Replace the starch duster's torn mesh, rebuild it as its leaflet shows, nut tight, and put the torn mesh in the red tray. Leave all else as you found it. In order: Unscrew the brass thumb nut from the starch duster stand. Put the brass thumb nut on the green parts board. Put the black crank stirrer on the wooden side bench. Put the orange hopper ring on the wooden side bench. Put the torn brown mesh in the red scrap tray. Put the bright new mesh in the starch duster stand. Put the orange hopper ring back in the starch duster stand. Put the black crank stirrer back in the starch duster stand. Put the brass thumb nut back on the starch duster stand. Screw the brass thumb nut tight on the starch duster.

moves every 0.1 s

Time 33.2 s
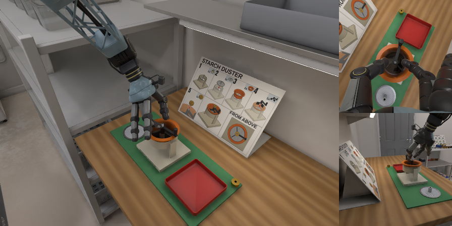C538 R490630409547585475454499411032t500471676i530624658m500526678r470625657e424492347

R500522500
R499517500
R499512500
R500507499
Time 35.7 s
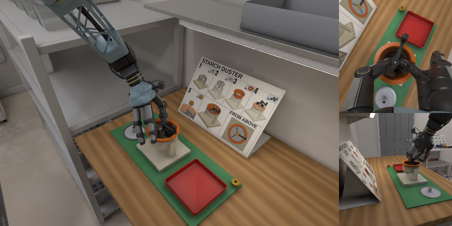C538 R490631409547585476454500411013t500481675i530602674m500517677r470598675e425493348

R500463500r500496501
R503465499
R507468497
R520478492
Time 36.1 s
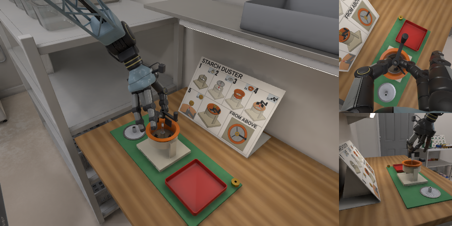C538 R491616408547585476454500411013t500481675i530602674m500517677r470594676e418488342

R535490486
R545500482
R548506480
R547511481
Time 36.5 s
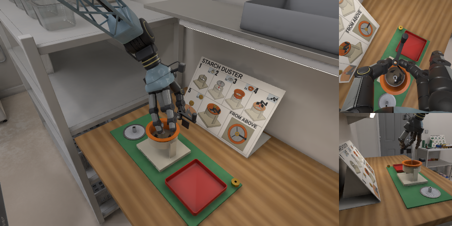C538 R508614401547585475454499411013t500481675i530602674m500517677r470594676e424490339

R547514481
R547516481501500499500
R546517481
R546518481
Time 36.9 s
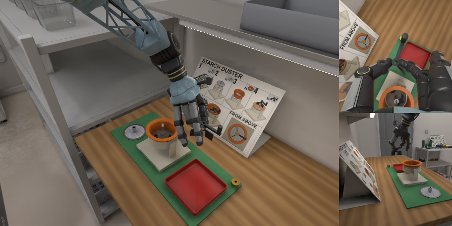C538 R528621393546585475454500411013t500481675i530602674m500517677r470594676e435496337

R545519482
R545521482
R545522482
R544523482
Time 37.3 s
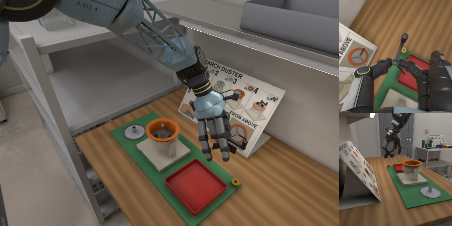C538 R548629384546585475454500411013t500481675i530602674m500517677r470594676e447505335

R543524482
R542526483
R542528483
R540530484
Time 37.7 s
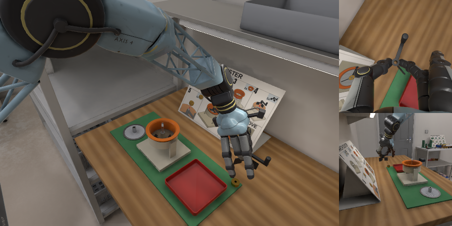C538 R566640377546585475454499411013t500481675i530602674m500517677r470594676e460517333

R537532486
R529534489
R520534493
R510526497
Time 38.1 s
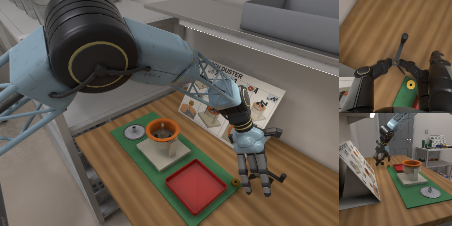C538 R579655371546585475454500411013t500481675i530602674m500517677r470594676e469530333

R503516500t500511496i500505497m500484494
R499507501t500504499i500502499m500494499
Rt500499500i500501500m500501500
Ri500499500
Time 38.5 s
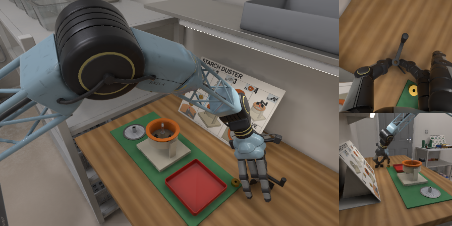C538 R580659371547585476454500411015t500480676i530603674m500518678r470594676e471533334

hold
Rt500499500m500500499
Rt500496500i500505497m500503500r500506498
Rt500492499i500511493m500508500r500513494
